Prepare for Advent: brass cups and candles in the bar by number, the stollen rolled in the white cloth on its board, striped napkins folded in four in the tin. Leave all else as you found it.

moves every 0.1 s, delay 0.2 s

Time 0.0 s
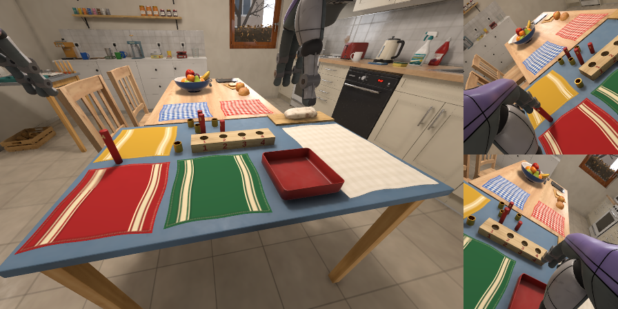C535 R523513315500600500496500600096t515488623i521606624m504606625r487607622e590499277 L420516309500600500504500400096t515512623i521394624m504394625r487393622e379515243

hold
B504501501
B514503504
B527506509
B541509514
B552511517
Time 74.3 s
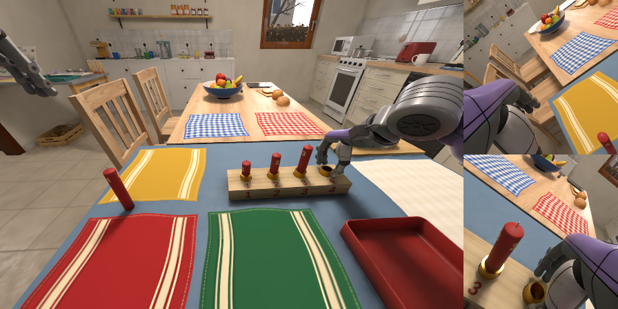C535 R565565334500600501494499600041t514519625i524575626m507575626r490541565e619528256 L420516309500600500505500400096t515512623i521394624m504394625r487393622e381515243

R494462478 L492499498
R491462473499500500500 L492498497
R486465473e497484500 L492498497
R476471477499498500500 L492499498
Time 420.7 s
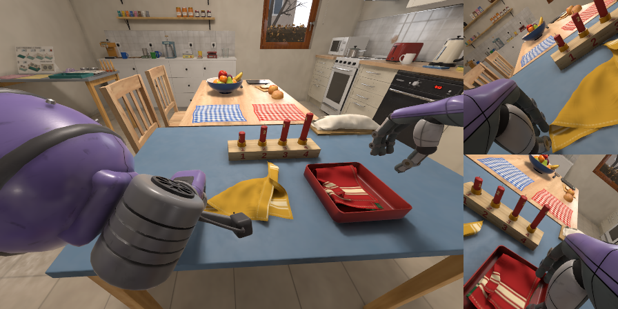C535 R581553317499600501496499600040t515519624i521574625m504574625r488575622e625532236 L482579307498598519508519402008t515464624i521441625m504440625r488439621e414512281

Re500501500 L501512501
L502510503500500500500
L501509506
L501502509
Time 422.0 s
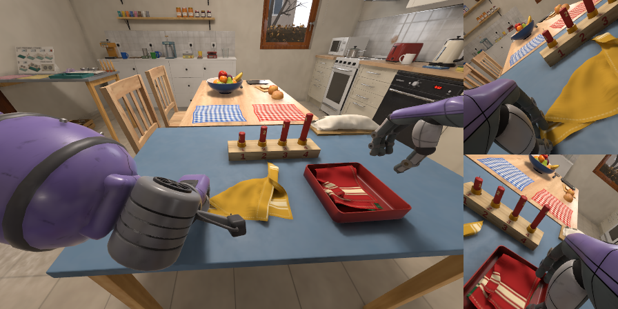C535 R580553317499600501496499600040t515519624i521574625m504574625r488575622e625532237 L483584310499599517505517402015t515468624i521438625m504438626r488437621e412519283

R469507497 L500501501497500500500t500515500
R464508497 L500501502498500500500t500512500
R462509497 L499501502498500500500r500499500
R462511496 L499501502498500500500
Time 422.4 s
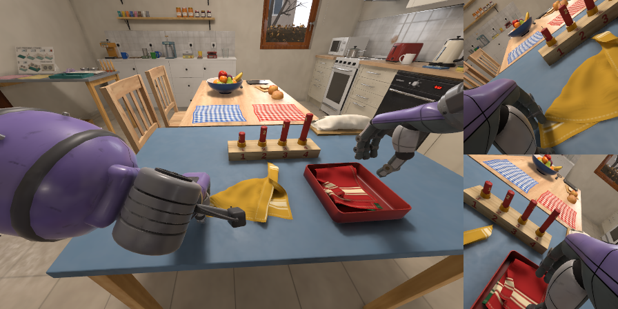C535 R569556316500600501496499600040t515519624i521574625m504574625r488575622e623531243 L483584310499599513505513401039t515481623i521427625m504427626r488427621e412519282

R463513496e490492525 L500501502497500499500t500504501e499500501
R463515496 L500501502t499502501e501498499
R465517497 L500501501499500500500t500500501
R467521497 L500501500499500500500t500496500
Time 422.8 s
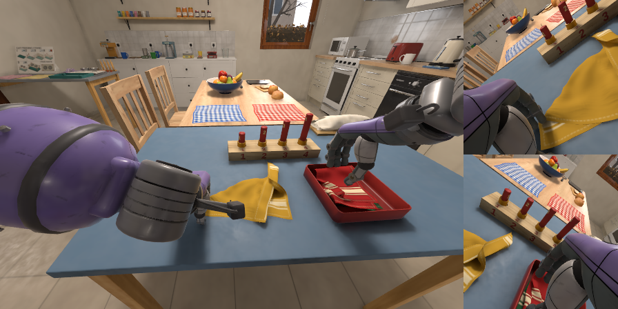C535 R554561314500600501496499600040t515519624i521574625m504574625r488575622e619528254 L483584311500600510505510401045t515487624i521427625m504427626r487426621e411518282

R469521497 Lt500495500
R473519497e486499523 L499501501t500494500
R477516498 L499502501498500500500t500494500
R480514498 L500502501496500500500t500494500
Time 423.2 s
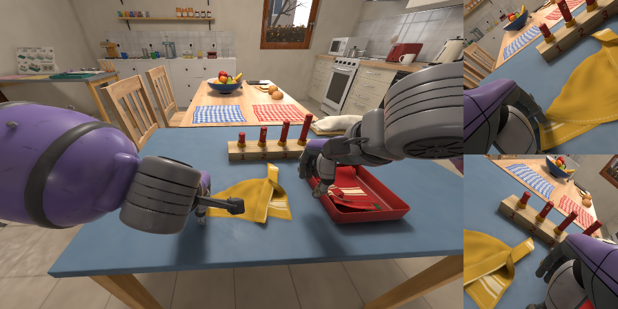C535 R540569313500600500496500600040t515519624i521574625m504574625r488575622e613529265 L483585312500600508505508400043t515485624i521427625m504427626r487426621e411519282

R485510499 L500503502496500500500t500494500
R490507499 L500503501496500500500
Lt500495500
R499502500
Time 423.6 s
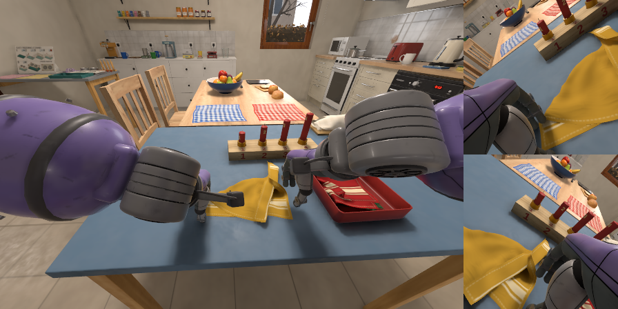C535 R533573312500600501496499600040t515519624i521574625m504574625r488575622e608528271 L483585311500600503505503400039t515481625i521427625m504427626r487426621e411518281

hold
hold
R500507501
R499514502
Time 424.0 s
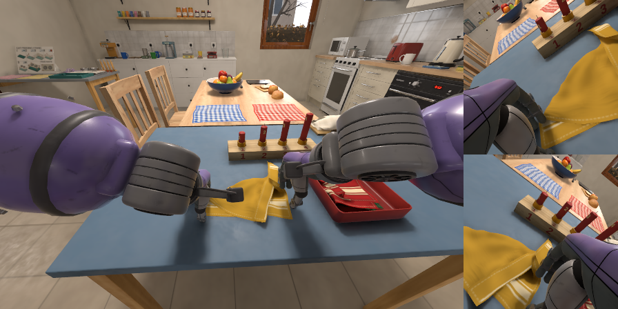C535 R532574312500600501496499600040t515519624i521574625m504574625r488575622e608529271 L483585311500600501505501400038t515480625i521427625m504427626r487426621e411518281

R498517503 Lt500496499
R497516504
R498514504
R499512503
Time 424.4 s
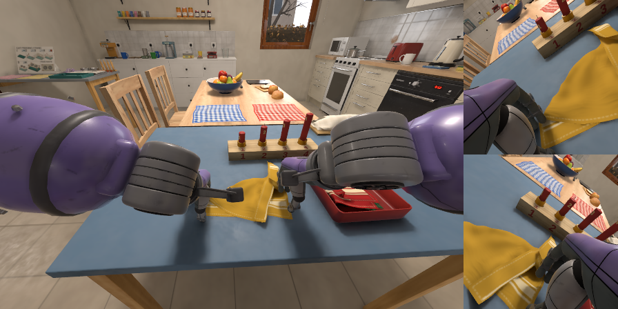C535 R532579313500600500496500600040t515519624i521574625m504574625r488575622e608532272 L483585311500600501505501400037t515479624i521427625m504427626r487426621e411518281

R499510502 Lt500498500
R499508501 Lt500499500
R500506500
R500504500
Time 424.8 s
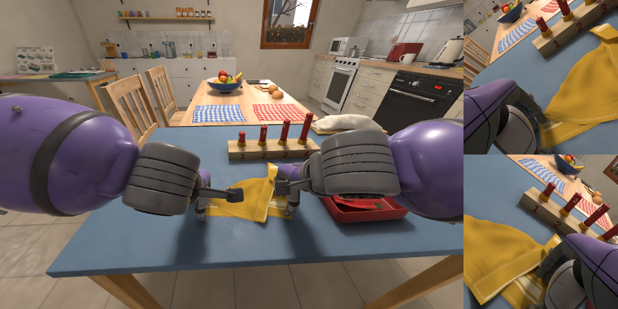C535 R531584314500600500496500600040t515519624i521574625m504574625r488575622e607534273 L483585311500600502505502400036t515478624i521427625m504427626r487426621e411518281

Lt501500500i500500501
Lt500501500
hold
hold
Rt500502500i500497500m500497500r500497500 Lt500498500i500504500m500503500r500503500
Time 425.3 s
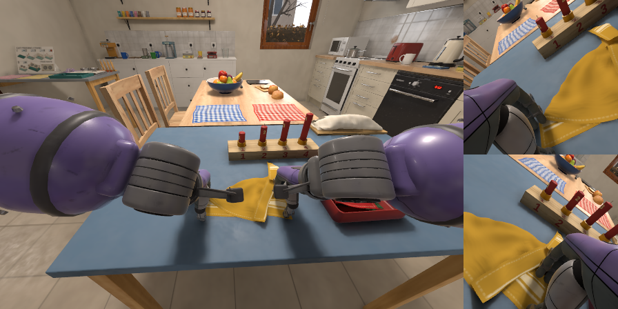C535 R531585314500600501496499600040t515519624i521574625m504574625r488575622e607534273 L483585312500600502505502400036t515479624i521428626m504427626r487426621e411518281

Rt500504500i500495500m500495500r500494500 Lt500496501i500507500m500506500r500505500
Ri500495500m500495500 Lt500496500
Rt500504500i500495500m500495500r500494500 Lt500495500i500507500m500506500r500505500
Rt500504500i500495500m500495500r500494500 Lt500494500i500507500m500506500r500505500
Ri500495500m500495500r500494500 Li500507500m500506500r500505500
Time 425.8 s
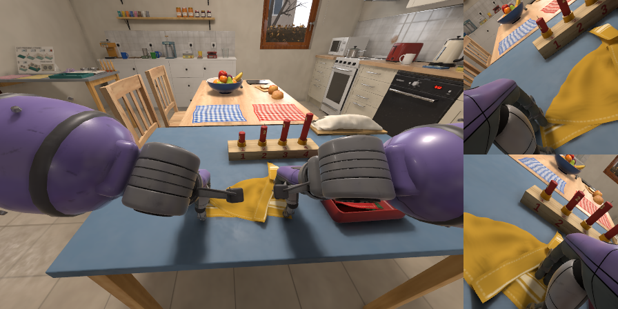C535 R531585314500600501496499600032t515522624i521569625m504569625r488569622e607534273 L483585311500600502505502400029t515477625i521434626m504433626r488431621e411518281

Rt500504500i500495500m500495500r500494500 Lt500494500i500508500m500506500r500505500
Rt500504500i500495500m500495500r500494500 Lt500493499i500508499m500506499r500505500
Rt500504500i500495500m500495500r500494500 Lt500493499i500508499m500506499r500505500
Rt500505500i500494500m500495500r500494500 L500503500t500494500i500508499m500505500r500505500
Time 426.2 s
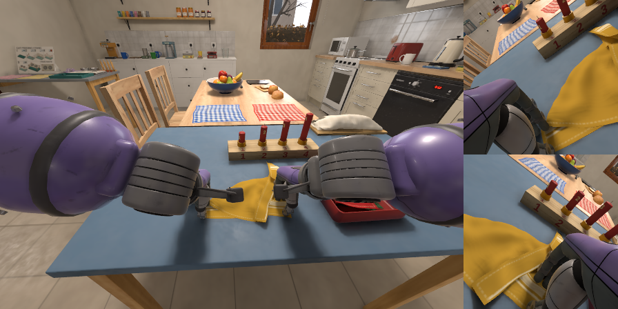C535 R531585314500600501496499600023t515525624i521563625m504563625r488562622e607534273 L483585311500600502505502400016t515472625i521442626m504440626r488437622e411518281

Rt500505500i500494500m500495500r500494500 Lm500504500r500505500
Rt500505500i500494500m500495500r500494499 Lt500495500i500506499m500505500r500505500
Rt500505500i500494500m500495500r500494499 Lt500494500m500505500r500505500
Rt500505500i500494500m500495500r500495500 Lt500493499m500505500r500505500
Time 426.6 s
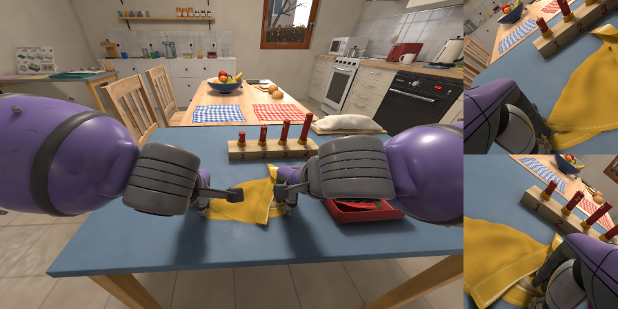C535 R531585314500600501496499600012t515529624i521557626m504557625r488554622e607534273 L483585311500600502505502400003t515466625i521449626m504446625r487444622e411518281

Rt500506500i500493499m500495500r500496500 Lt500492499m500505500r500505500
Rt501506500m500494500 Lm500500499r500506500
Rt501507500i500495499 Lt501489497i499505498m500501499
Rt501504499i500499500m500498499 Lt502483495i499508497m500502499
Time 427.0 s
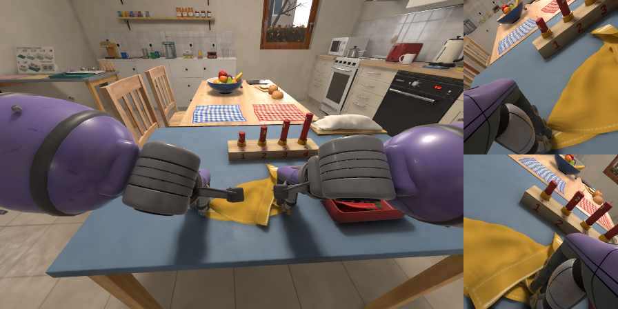C535 R531585314500600501496499600003t514533625i521550626m504552626r488548622e607534273 L484585311500600502505502400000t514465626i522451625m504452625r487450622e411518282

Rt501511497i500496499m500496498 Lt502480493i498510496m500504499
Rt501517495i499493497m501494497
Rt501519494i499491496m501493497 Lt502480493m500502499
hold
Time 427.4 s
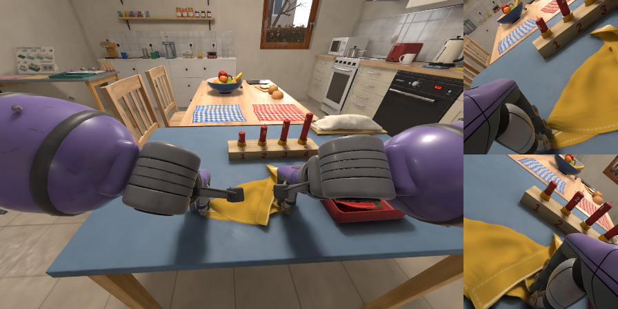C535 R531585314500600501496499600000t515534625i521547625m503550626r488547621e607534273 L484585311500600502505502400000t514464626i521451625m504454624r487453622e411518282

Rt503516494
hold
hold
Rm500498499
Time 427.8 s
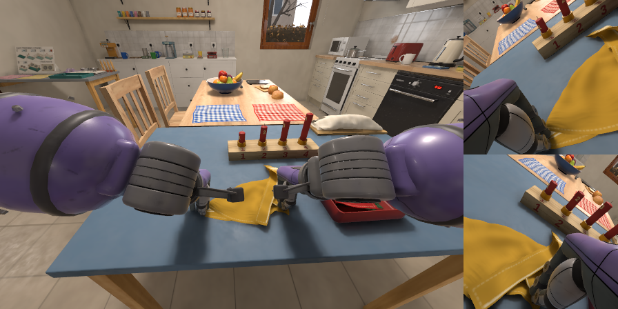C535 R531585314500600501496499600000t513538624i521543623m504545624r488547621e607534273 L484585311500600502505502400000t513464625i520451625m504455624r487453622e411518282

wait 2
R500499500 L499500500
R500496500 L499497500e500493498
R500493500e501494499 L499494500e500493498
R501492500 L500492500
R500493501
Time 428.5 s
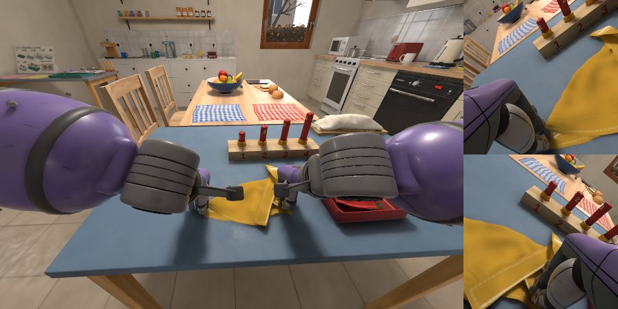C535 R531581311500600500496500600000t513538624i521543623m504546624r488547621e607531271 L483581308500600502505502400000t513463625i520451625m504455624r487453622e411514278

L500499500
hold
Rt503511496i499501500m500502499r500503500
hold
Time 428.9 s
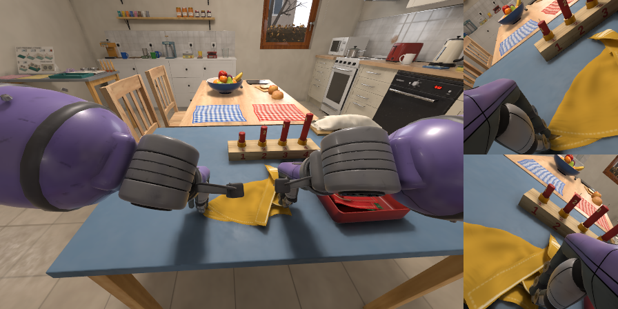C535 R531582314500600500496500600000t513538624i521543623m504546624r488547621e607532273 L483582311500600502505502400000t513463625i520451625m504454624r487453622e411516281

Rt503513496i499500500m500501499
hold
R500497500t502504499i501503501m500501501 L500497500
R500494500i501503501 L500494500
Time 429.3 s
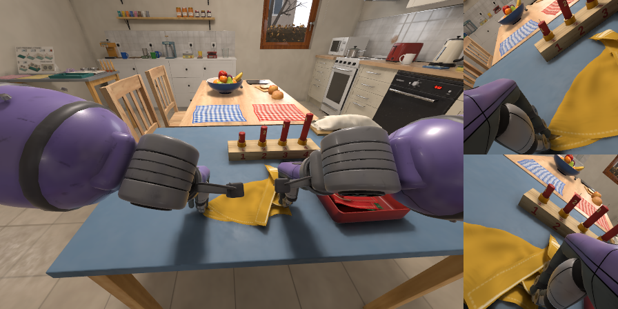C535 R531582314500600501496499600000t513539624i520546624m504548624r488550621e607532273 L483582311500600502505502400000t513463625i520451625m504454624r487453622e411516281

R500491500 L500491500
R500490500 L500490500
R500489500 L500489500
R500489500 L500489500
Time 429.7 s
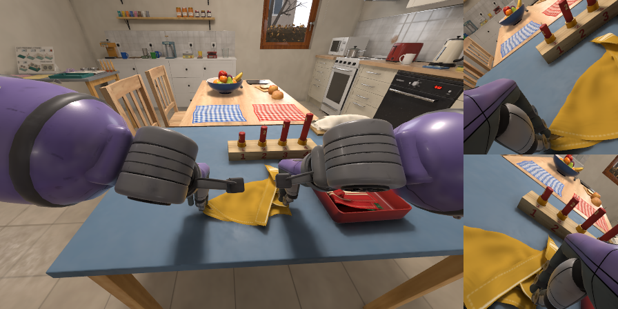C535 R531579314500600501496499600000t513538624i521547624m504549625r488550621e607531273 L483579311500600502505502400000t513463625i520451625m504454624r487453622e410515280

R500493500 L500493500
hold
hold
hold
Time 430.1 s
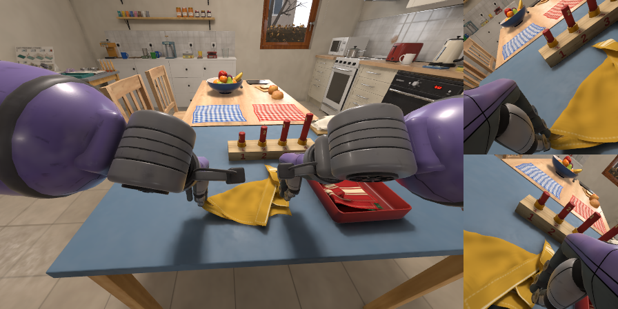C535 R531576314500600501496499600000t513538624i521547624m504549625r488550621e607530273 L483576311500600502505502400000t513463625i520451625m504454624r487453622e410513279

R500501500t502503499i501504501r500501500
R500502501499500500500t501499499i501507501m500505500r499505501
R500504502t501490500i501515502m500515502r499511501
R500505502t501484500i502522501m500518501r500514500
R500506501i500519501m500512500r500516500
R500508501i499512499m500509499
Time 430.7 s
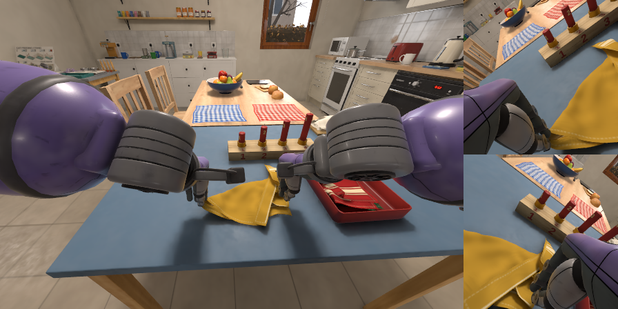C535 R531577315500600500496500600008t514533624i522555627m504558626r487558622e607530273 L483576311500600502505502400000t513463625i520451625m504454624r487453622e410513279

R500509502i499505499r500506500
R500510502t501499500
R500509501t501500500i500500499
R500509500
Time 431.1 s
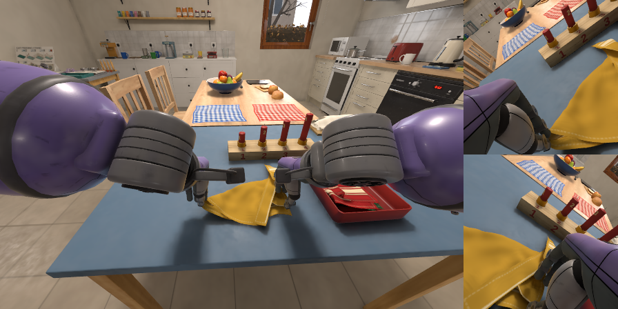C535 R531580315500600500496500600033t514522624i521571626m504570625r487571622e607532273 L483576311500600502505502400000t513463625i520451625m504454624r487453622e410513279

R500508500
R500507500
R500506500
R500505500
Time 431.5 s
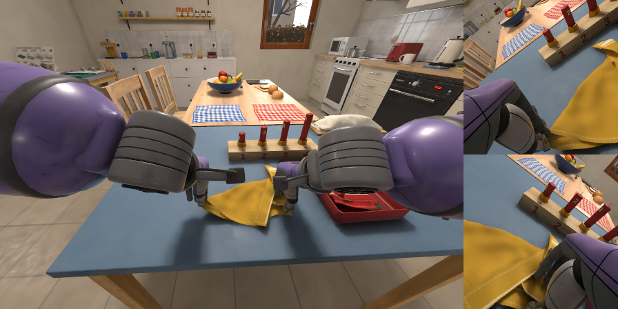C535 R531584315500600500496500600033t515522624i521570625m504571625r487571622e607534273 L483576311500600502505502400000t513463625i520451625m504454624r487453622e410513279

hold
hold
Rt500503500m500499500r500496500
Rt501509499i499497500m500498500r500495500
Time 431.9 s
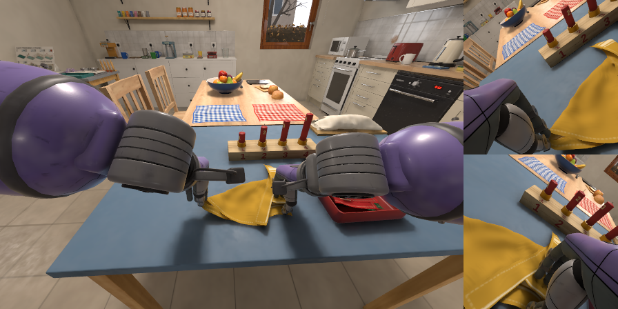C535 R531585315500600500496500600033t515523624i521570625m504571625r487571622e607534274 L483576311500600502505502400000t513463625i520451625m504454624r487453622e410513279

Rt501514497i499494499m500496499
R500501500i500494499m500496499r500497500
Rt500508498i500494499m500496499r500497500
Rm500497500
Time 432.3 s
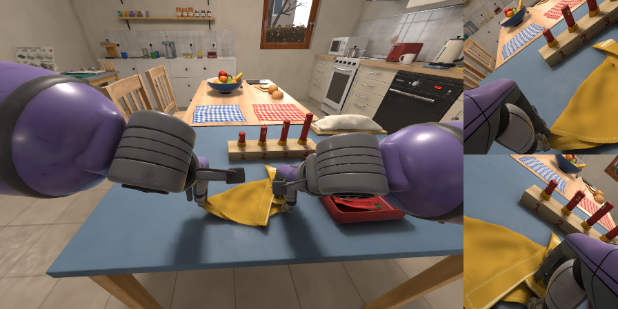C535 R531585315500600500496500600019t516533622i521566624m504568624r487567622e607534274 L483576311500600502505502400000t513463625i520451625m504454624r487453622e410513279

Rt500503500i500497500m500497500r500497500
Rt500503500i500497500m500497500r500497500
Rt500503500i500497500m500497500
Rt500504499i500496499m500497499r500497500
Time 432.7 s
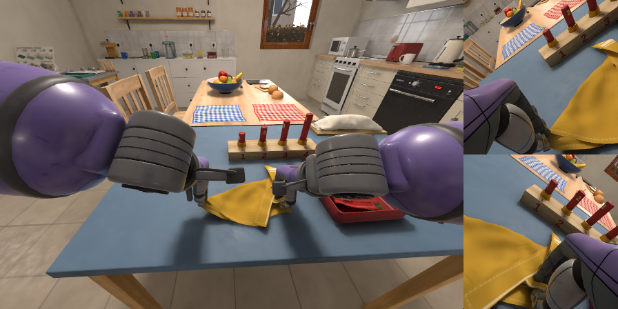C535 R531585315500600500496500600010t516538621i521562624m504564624r487563622e607534274 L483576311500600502505502400000t513463625i520451625m504454624r487453622e410513279

Rt500504499m500497500
Rt500504499i500497499m500497500r500497500
hold
Rt500503499i500497500m500498500
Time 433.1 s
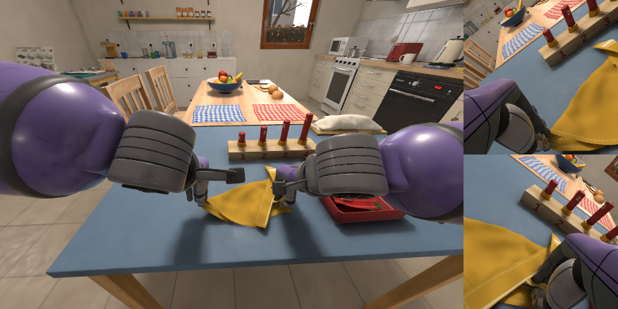C535 R531585315500600500496500600004t516540621i521559623m504561624r487560622e607534274 L483576311500600502505502400000t513463625i520451625m504454624r487453622e410513279

Rt500503499m500498499r500499500
hold
Rm500498500r500498500
Rt500502500
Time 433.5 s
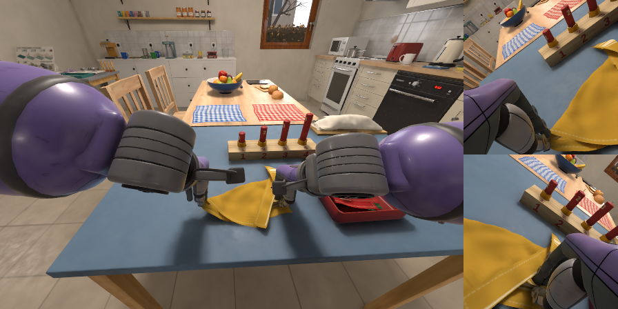C535 R531585315500600500496500600001t517542621i521557624m504559624r487558622e607534274 L483576311500600502505502400000t513463625i520451625m504454624r487453622e410513279

Rt500501501
Rt499499501i500499500
Rt499498501i500500501r500499500
Rt499497501i500501501m500500501
Rt499496501r500498500
hold
Rt500497501
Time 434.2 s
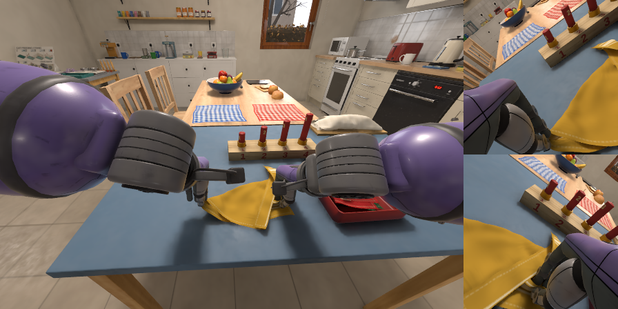C535 R531585315500600500496500600003t516539623i521557624m504558625r487555622e607534274 L483576311500600502505502400000t513463625i520451625m504454624r487453622e410513279

hold
Rt500498501i500502501
hold
Rt500502500i500499500m500499500
Rt501507498i500496499m500497499r500499500
Rt501512496i500493498m500496499
Rt501511496m500496499
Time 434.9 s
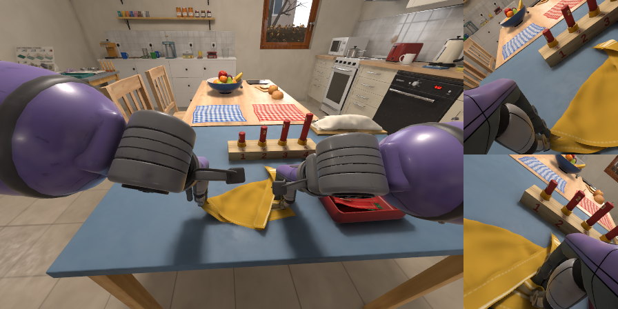C535 R531585315500600500496500600005t515537624i521558625m504557625r487554622e607534274 L483576311500600502505502400000t513463625i520451625m504454624r487453622e410513279

Rr500499500
Rt501509497i499495498
hold
hold
